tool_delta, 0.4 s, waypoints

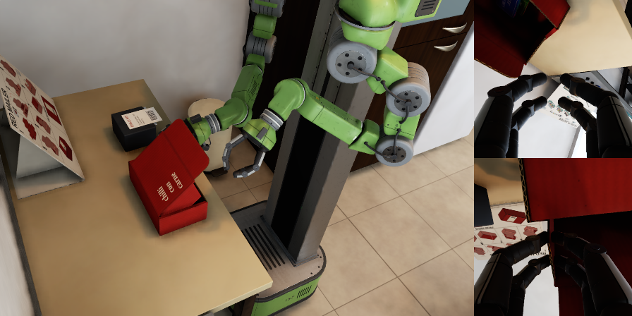R -121 943 988, -87 23 -44, 44 -8 -90, 0, tips 18 -10 146, 18 4 146, -18 7 146, -18 -8 146. L 80 850 820, -56 62 -55, 83 39 -39, 16, tips 18 16 147, 18 -16 146, -18 -16 146, -18 15 146. Base. Camera 1062, 8 70 71, 99 -11 0

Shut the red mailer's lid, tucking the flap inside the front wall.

R500500500500500500500t500511495i500486493m500486493r500515493 L497459477470534449501t500500500m500501500r500500500 B500500500
